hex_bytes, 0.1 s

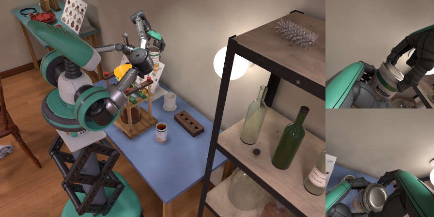R -47 812 1437, -8 99 -11, 95 11 30, 64, tips 15 8 124, 24 88 125, 6 87 126, -10 43 56, -22 42 51. L -50 870 1431, 59 21 -78, -79 0 -61, 58, tips 17 -14 124, 20 -88 127, 4 -87 126, -13 -86 122, -28 -86 110. Base. Camera 2045, 0 66 75, 100 -1 0

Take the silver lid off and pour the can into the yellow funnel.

8008048057BC7FB7F87DE8008008008008008008008008008008008008008008008008008008008008008D2800800800800800800800800800800800800800800800800800800
